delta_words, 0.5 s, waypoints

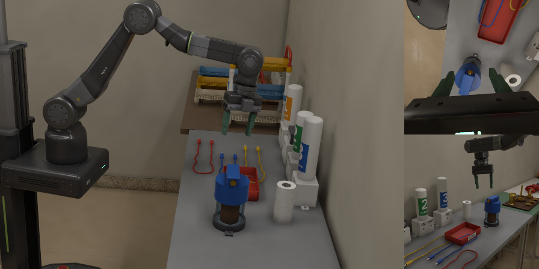R 142 633 1584, -12 99 -7, 94 13 31, 70. Camera 1743, 2 38 92, 100 -6 0

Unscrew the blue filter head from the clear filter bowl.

R left 8 up 1 near 105 tipaway 3 cw 20 tipright 7
